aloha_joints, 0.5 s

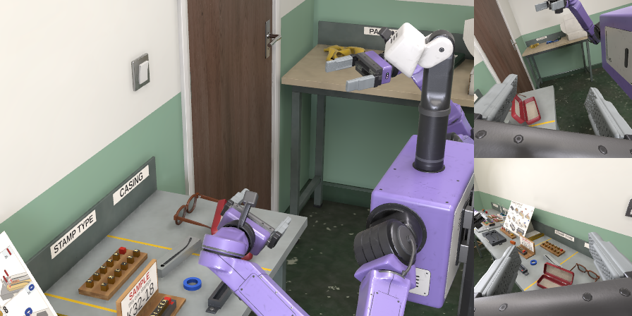R joints 160 114 76 140 109 65 -32, 336 -247 424, 66 75 -7, 75 -64 18, 94. L joints 143 117 59 127 133 92 -114, 320 263 296, 5 -100 -7, -90 -1 -43, 94. Torso joints 662. Base. Camera -260 1567 1074, 40 -82 -42, -90 -43 -1
[2.502, 2.049, 1.023, 2.212, 2.330, 1.607, -1.983, 1.00, 2.789, 1.996, 1.333, 2.437, 1.904, 1.136, -0.558, 1.00, 0.662, 0.000, 0.000, 0.000]

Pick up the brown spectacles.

[2.501, 2.061, 1.035, 2.221, 2.326, 1.614, -1.977, 1.00, 2.793, 2.001, 1.340, 2.441, 1.906, 1.141, -0.557, 1.00, 0.662, 0.054, 0.005, 0.176]
